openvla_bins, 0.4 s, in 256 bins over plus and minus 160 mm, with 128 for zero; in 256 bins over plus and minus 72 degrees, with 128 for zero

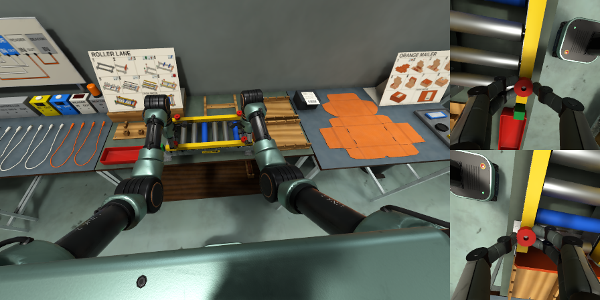R 95 -53 796, 0 56 83, -31 -79 53, 20, tips 0 -19 144, 12 19 146, -12 17 146. L -239 -30 780, 0 56 83, 18 82 -55, 20, tips 0 19 144, 12 -18 146, -12 -18 146. Base. Camera 731, 0 -56 -83

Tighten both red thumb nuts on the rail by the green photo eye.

128 128 128 128 175 197 10 128 128 128 128 128 128 128 128 128 127 128 128 128 175 198 10 128 128 128 128 128 128 128 128 128 128 128 128
